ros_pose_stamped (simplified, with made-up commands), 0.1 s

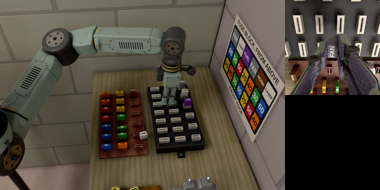R 741 226 108, -1 0 -100, 1 -100 0, 16. Base. Camera 587 -424 823, 7 68 -73, 100 -9 1
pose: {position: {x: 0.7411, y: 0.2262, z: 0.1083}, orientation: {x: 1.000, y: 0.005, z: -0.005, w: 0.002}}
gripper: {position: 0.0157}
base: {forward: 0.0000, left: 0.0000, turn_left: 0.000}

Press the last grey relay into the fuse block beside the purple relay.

pose: {position: {x: 0.7864, y: 0.2051, z: 0.1083}, orientation: {x: 1.000, y: 0.005, z: -0.001, w: 0.000}}
gripper: {position: 0.0082}
